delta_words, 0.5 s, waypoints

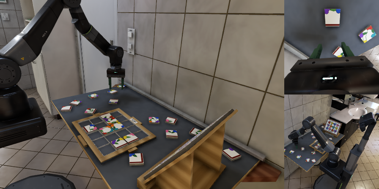R -149 420 1071, 0 100 0, -100 0 -4, 65. Base. Camera 500, 2 40 92, 100 -4 0

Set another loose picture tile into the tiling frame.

R right 7 down 26 away 140 cw 18 B500500500
